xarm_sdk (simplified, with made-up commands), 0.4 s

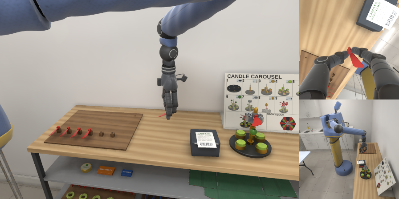R 728 -359 183, 0 2 -100, -78 -62 -1, 25, tips 0 -12 176, 15 15 177, -15 54 178. Base. Camera -92 -703 638, 80 43 -41, 45 -89 -5
arm.set_servo_cartesian([727.6, -359.3, 183.0, -179.4, 1.0, -51.7])
arm.set_gripper_position(138)
arm.move_thumb(0.0, -12.3, 176.4)
arm.move_index(15.2, 15.4, 177.0)
arm.move_middle(-15.2, 54.4, 178.4)
base.move(0.0, 0.0, 0.0)

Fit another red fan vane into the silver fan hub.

arm.set_servo_cartesian([761.2, -467.0, 206.6, -179.7, 1.1, -62.9])
arm.set_gripper_position(120)
arm.move_thumb(0.0, -11.4, 175.9)
arm.move_index(15.2, 12.0, 175.9)
arm.move_middle(-15.2, 54.2, 178.0)
